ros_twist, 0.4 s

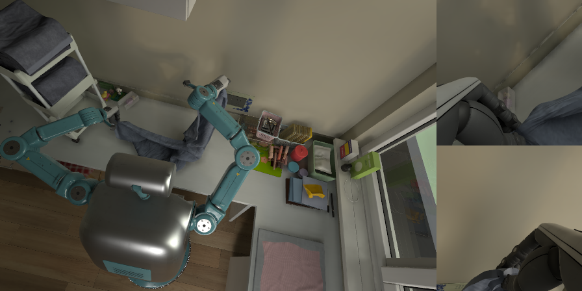R 673 -169 1193, 54 -4 -84, 66 -60 45, 0, tips 7 41 123, 23 50 126, 5 62 124. L 528 311 928, 8 0 -100, -100 1 -8, 2, tips 14 -30 125, 21 -47 125, 5 -47 125. Camera -25 -189 1928, 48 -4 -88, 19 -97 15

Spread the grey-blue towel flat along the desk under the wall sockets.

right_twist: {linear: {x: 0.003, y: -0.001, z: 0.012}, angular: {x: 0.01, y: -0.02, z: -0.06}}
right_gripper: {position: 0.000}
right_thumb: {thumb_x: 0.000, thumb_y: 0.000, thumb_z: 0.000}
right_index: {index_x: 0.000, index_y: 0.000, index_z: 0.000}
right_middle: {middle_x: 0.000, middle_y: 0.000, middle_z: 0.000}
left_twist: {linear: {x: -0.001, y: 0.002, z: 0.005}, angular: {x: 0.00, y: 0.00, z: 0.00}}
left_gripper: {position: 0.000}
left_thumb: {thumb_x: 0.000, thumb_y: 0.000, thumb_z: 0.000}
left_index: {index_x: 0.000, index_y: 0.000, index_z: 0.000}
left_middle: {middle_x: 0.000, middle_y: 0.000, middle_z: 0.000}
